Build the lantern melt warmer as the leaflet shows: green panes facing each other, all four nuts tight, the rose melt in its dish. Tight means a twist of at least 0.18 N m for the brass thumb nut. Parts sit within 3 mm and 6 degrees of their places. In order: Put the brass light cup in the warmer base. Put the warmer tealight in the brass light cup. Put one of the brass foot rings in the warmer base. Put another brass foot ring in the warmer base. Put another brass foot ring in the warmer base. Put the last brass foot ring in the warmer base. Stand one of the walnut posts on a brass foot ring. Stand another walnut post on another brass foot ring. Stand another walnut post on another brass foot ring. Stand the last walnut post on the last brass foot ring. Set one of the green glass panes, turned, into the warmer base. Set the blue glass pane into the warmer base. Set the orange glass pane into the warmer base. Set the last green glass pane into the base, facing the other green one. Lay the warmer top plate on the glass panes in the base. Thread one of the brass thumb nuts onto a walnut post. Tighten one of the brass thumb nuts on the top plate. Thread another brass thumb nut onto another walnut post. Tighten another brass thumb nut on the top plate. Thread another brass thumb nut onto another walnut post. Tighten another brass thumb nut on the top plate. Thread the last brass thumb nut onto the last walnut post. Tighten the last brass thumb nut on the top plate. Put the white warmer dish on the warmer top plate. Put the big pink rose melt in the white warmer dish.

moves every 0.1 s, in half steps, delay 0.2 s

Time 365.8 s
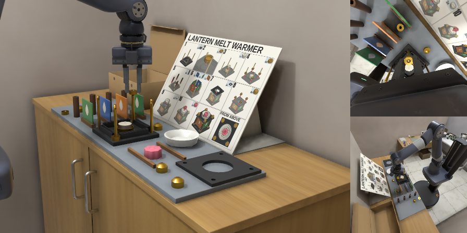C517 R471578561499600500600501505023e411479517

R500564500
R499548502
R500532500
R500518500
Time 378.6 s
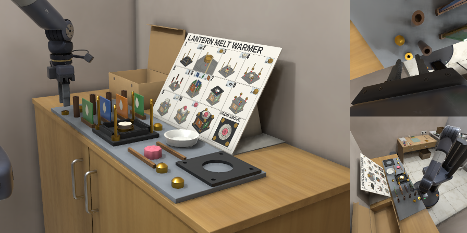C517 R413593592500600500547500412038e390478532

R499530497
R501524498
R501516498
R501510498
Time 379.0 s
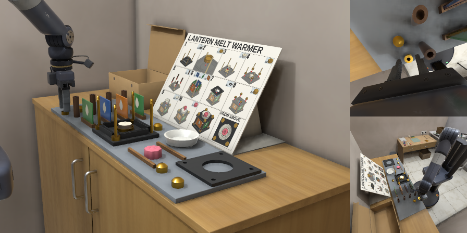C517 R413599592500600500547500412038e391480535

hold
hold
R499498497500500500478
hold
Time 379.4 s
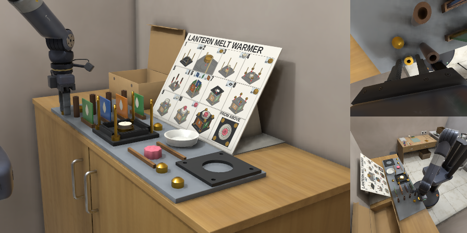C517 R413601592500600500547500412038e391481536

hold
R501498498
hold
R501498498500500500491
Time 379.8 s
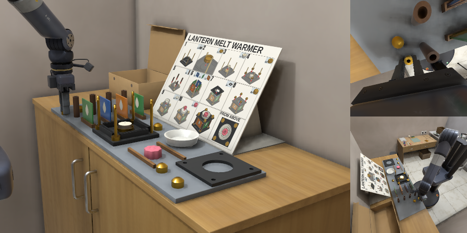C517 R413601592500600500547500412023e391481536

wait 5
R500498496
hold
hold
hold
R501476498
R501450498
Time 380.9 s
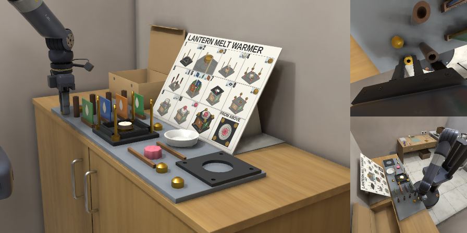C517 R413600592500600500547500412023e391481536

R502428496
R506418492
R528422475
R557430457
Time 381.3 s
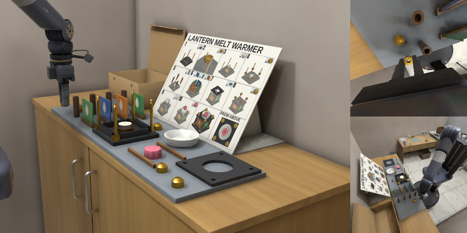C517 R413589592500600500547500412023e388476528

R583438437
R597446424
R603454420
R608458420
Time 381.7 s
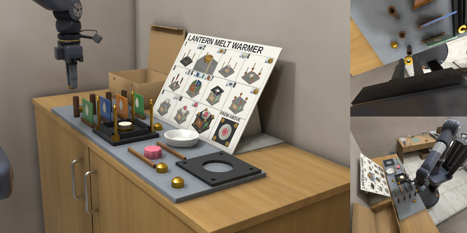C517 R427574581499600501547501412023e390472516

R610462420
R608466420
R611470417498500499500
R609476418
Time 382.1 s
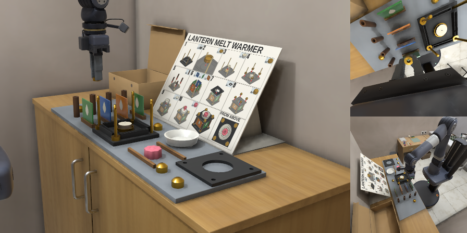C517 R450565564499600501547501412023e395471509

R610484418
R604492422
R588502435
R563510453
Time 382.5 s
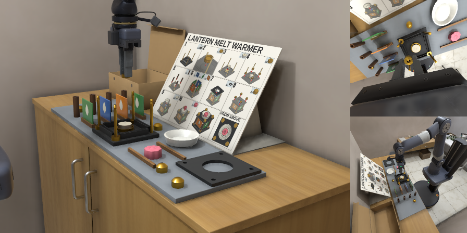C517 R470561549499600501547501412023e402473507

R537516474
R516518487
R504512495
hold
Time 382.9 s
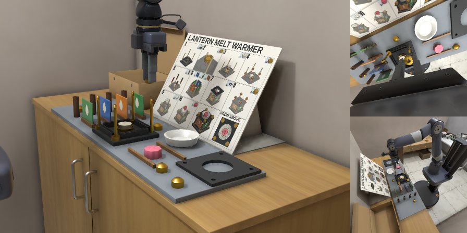C517 R485563538499600500547501412023e412476506

hold
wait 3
R497498501
hold
hold
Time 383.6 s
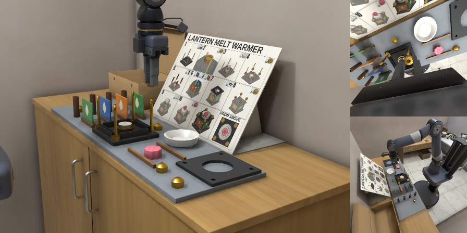C517 R486564538499600500547501412023e412476506

hold
R501518498
R501536498499500502500
R501540498
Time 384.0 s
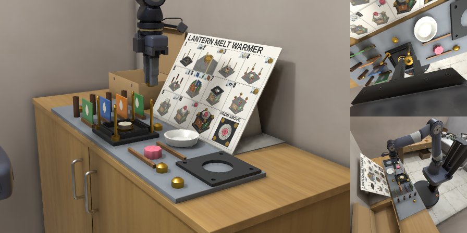C517 R486566538499600500547501412023e412477507

R500536500
R500530500
R498528499
R499540497
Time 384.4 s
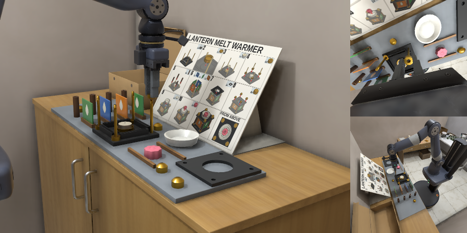C517 R486573538498600500547501412023e415478508

R501558498
R501566498
R503562499
R503546499
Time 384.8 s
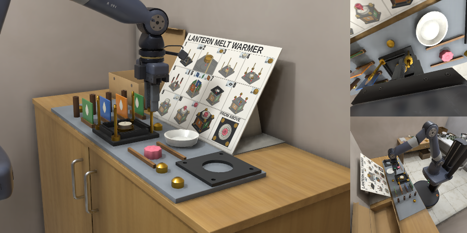C517 R486584538498600500547501412023e419480509

R501530498
R501518498
R500510500501500498515
R500504500501500498512
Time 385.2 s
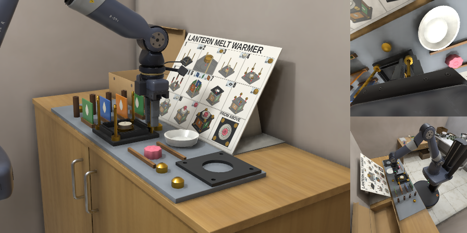C517 R486593538498600500547501412023e423484511

R501500498500500500500
hold
hold
hold
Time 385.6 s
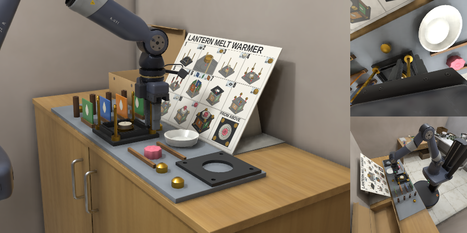C517 R486595538499600500547501412035e424484511

R498476499
R498448499
R498418499
R496400498
R487410501
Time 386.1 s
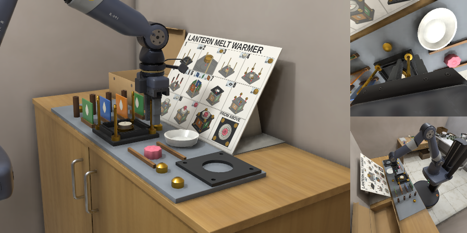C517 R486587538499600500547501412035e419481510

R467436506
R431458521
R396476534
R379488549
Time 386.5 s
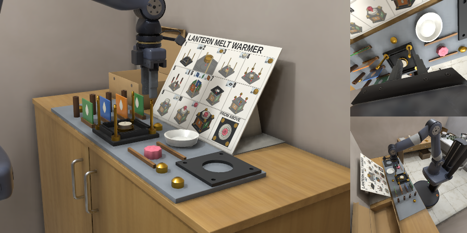C517 R481570539499600500547501412035e409475507

R380498562
R395506584500500500500
R413512602
R439516618502500501500
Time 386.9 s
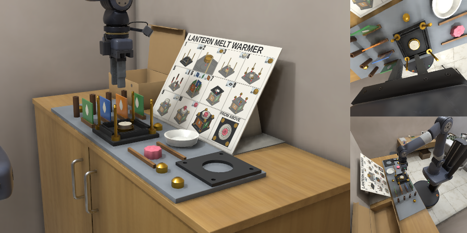C517 R456568552499600499547500412035e395470507

R465520629
R487524633502500501500
R501528631
R510528606
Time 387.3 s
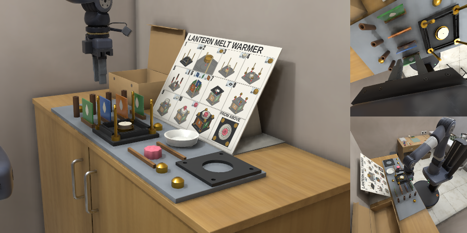C517 R445572578500600499547500412035e398475521

R511526576
R511520546503500499500
R505516524
R501508507
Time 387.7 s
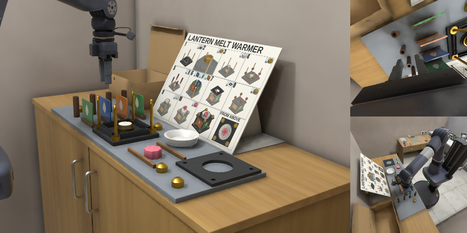C517 R446577597499600499547500412035e403482533

hold
hold
hold
hold
